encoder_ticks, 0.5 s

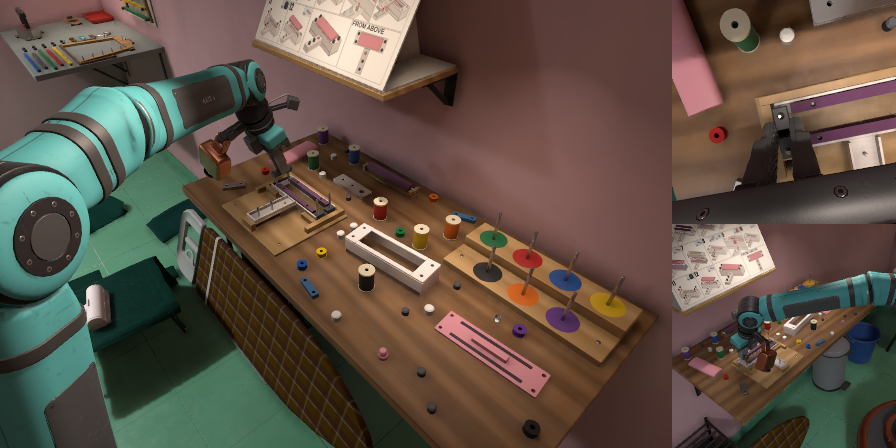R joints -36 9 93 -12 63 -137, 687 403 64, 31 -1 -95, -5 -100 0, 13. Camera 214 -334 588, 51 59 -63, 74 -67 -3
1638,2156,3111,1906,2768,489,13

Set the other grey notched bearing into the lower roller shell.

1638,2158,3125,1904,2753,493,8
